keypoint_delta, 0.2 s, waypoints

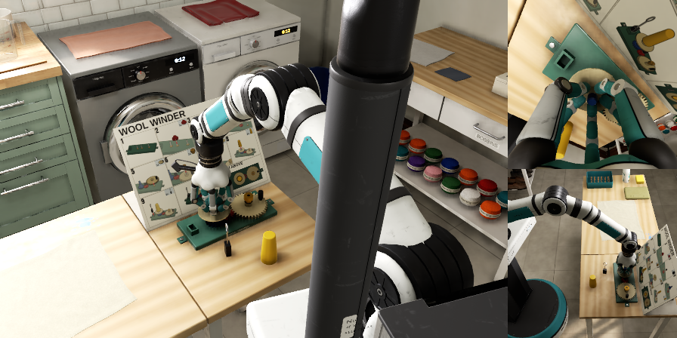R -113 883 1031, 0 100 0, 92 0 38, 24, tips 0 -19 146, 17 -5 146, 11 17 146, -13 16 146, -18 -6 147. Base. Camera 960, 0 59 81, 100 0 0

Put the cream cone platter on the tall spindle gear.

R500499500513501506487501495t500503498i496501498m498497498r502497498l504502498
